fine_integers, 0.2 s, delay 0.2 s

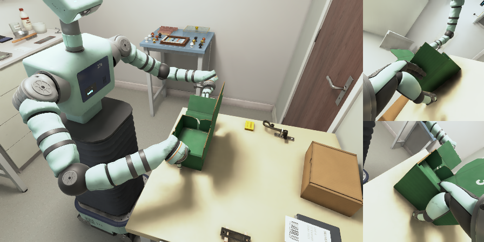R 522 -100 16, 7 1 -100, 4 100 2, 32, tips 13 18 104, 18 65 106, 3 60 106. L 515 227 65, 13 -66 -73, -15 72 -68, 50, tips 13 -8 104, 18 -70 105, 3 -71 105. Base. Camera 700 -616 677, -26 73 -63, 94 35 1
52188,-10011,1553,612,30736,226,3214,1280,1796,10431,1799,6492,10596,346,6048,10554,51547,22657,6461,-2894,28473,-11135,5021,1280,-772,10422,1777,-7045,10545,324,-7062,10509,0,0,0

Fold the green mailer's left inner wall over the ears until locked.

52280,-10203,458,644,30722,-115,3129,1296,1806,10433,1729,6314,10585,344,6040,10557,51842,16509,9907,-2911,28520,-11077,5035,1297,-783,10409,1782,-7064,10545,295,-7078,10515,1,-5,-4
